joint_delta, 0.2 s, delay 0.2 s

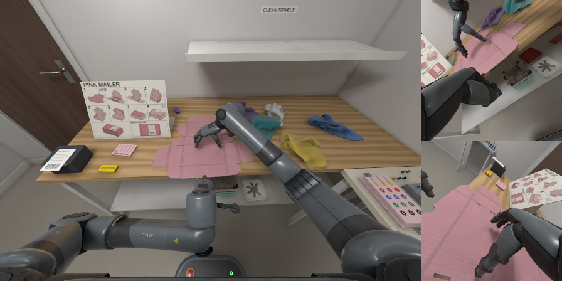R joints 46 20 -34 81 66 -78 -39, 605 12 42, 0 0 -100, 12 99 0, 96, tips 17 -13 122, 29 106 123, 6 107 125, -18 107 121. L joints 26 36 -77 136 -2 -104 90, 349 12 13, -5 0 -100, -100 -7 5, 0, tips 39 -63 102, 25 -43 65, 6 -40 65, -20 -127 112. Torso joints 608. Base. Head 0 46. Camera 131 0 564, 70 0 -72, 0 -100 0

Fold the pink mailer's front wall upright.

R486488486468491532473500t500500500i500500500r500500500 L500501501499502501499500t499498499i500501499m500500500r500500500 B500500500 E499500
